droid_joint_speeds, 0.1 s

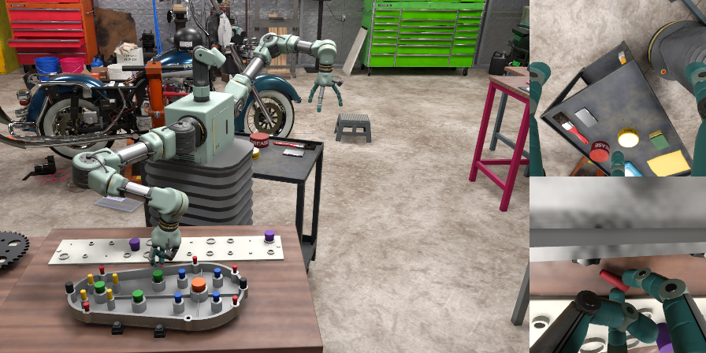R joints 88 115 -103 124 -131 109 -29, 131 -545 1011, -23 -1 -97, -97 -6 23, 22, tips 0 28 102, 13 7 148, -13 6 148. L joints -17 129 22 94 -87 106 -107, 414 435 1299, 0 0 -100, 0 -100 0, 142, tips 0 82 147, 71 -41 147, -71 -41 147. Torso joints 486. Base. Camera 840 -1623 1909, -29 86 -42, 94 33 1

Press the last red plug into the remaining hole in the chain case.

[0.00, -0.03, -0.05, -0.02, 0.01, -0.06, 0.04, 0.86, 0.000, 0.000, 0.000, 0.000, 0.000, 0.000, 0.000, 0.000, 0.000, 0.00, 0.00, 0.00, 0.00, 0.00, 0.00, 0.00, 0.00, 0.000, 0.000, 0.000, 0.000, 0.000, 0.000, 0.000, 0.000, 0.000, 0.000, 0.000, 0.000, 0.00]
